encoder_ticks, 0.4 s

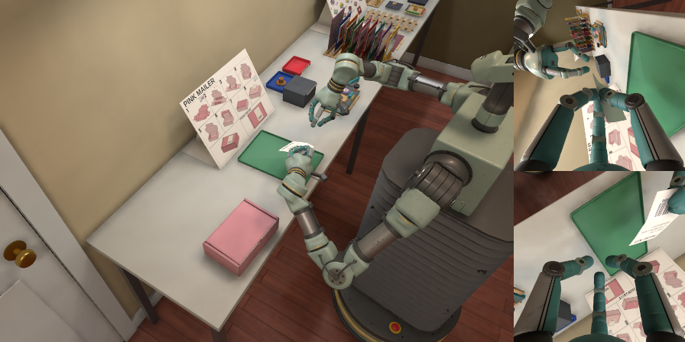R joints 76 16 -61 98 -148 118 173, 527 17 153, 19 31 -93, 71 61 35, 22, tips 0 -19 147, 16 10 147, -16 9 147. L joints 15 35 1 117 -107 77 136, 480 159 145, 42 -88 -22, -36 6 -93, 0, tips 0 8 147, 5 -3 147, -6 -4 146. Torso joints 264. Base. Camera -3 989 1105, 43 -51 -75, -77 -64 0
2915,2224,1352,3168,365,3395,4016,22,0,-19,147,16,10,147,-16,9,147,2219,2447,2055,3378,828,2924,3592,0,0,8,147,5,-3,147,-6,-4,146,264,0,0,2048

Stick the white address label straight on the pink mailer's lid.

2916,2224,1351,3169,364,3396,4017,21,0,-19,147,16,9,147,-16,9,147,2217,2446,2056,3378,830,2923,3588,9,0,-7,138,-15,9,132,11,7,133,264,7,96,2099
